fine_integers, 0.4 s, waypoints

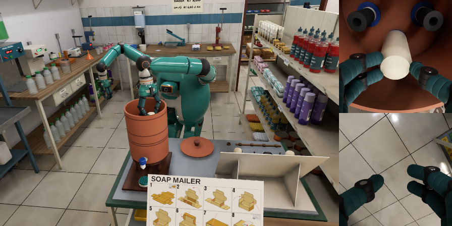R 307 -474 980, 0 0 -100, 2 100 0, 28, tips 0 -23 145, 12 22 146, -12 22 147. L 570 226 1164, 4 10 -99, -95 31 0, 31, tips 0 25 145, 12 -23 145, -12 -22 145. Base. Camera 1266 884 1666, -70 -54 -47, -60 80 -4
30702,-47409,97974,-289,-31375,51,2792,0,-2302,14508,1152,2208,14642,-1151,2194,14669,57019,22634,116396,-17886,24695,971,3061,0,2524,14495,1152,-2252,14535,-1152,-2241,14501,0,0,0

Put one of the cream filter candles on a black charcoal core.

30747,-47364,97969,-292,-31371,51,2815,0,-2322,14501,1152,2215,14639,-1152,2233,14670,56991,22648,116401,-18179,24483,971,3025,0,2607,14493,1151,-2369,14544,-1151,-2367,14518,1,1,0
